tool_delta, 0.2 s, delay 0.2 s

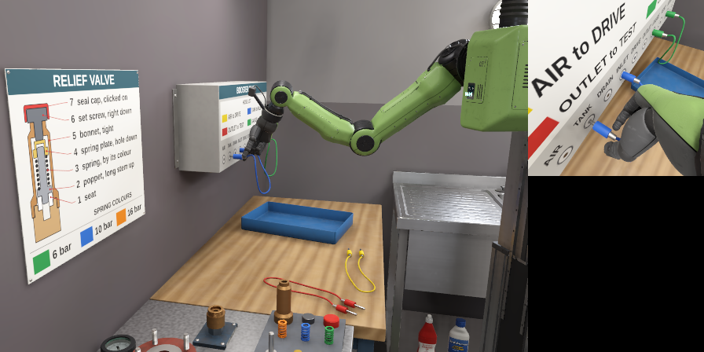R -55 253 1421, -47 80 -37, -3 40 92, 12, tips 15 28 125, 15 65 125, 6 43 73, -10 40 66. Base. Camera 599, 0 22 98, 100 -1 0

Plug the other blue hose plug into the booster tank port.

R500500501500500500491t500506500i501494500m500500501r500500500 B500500500
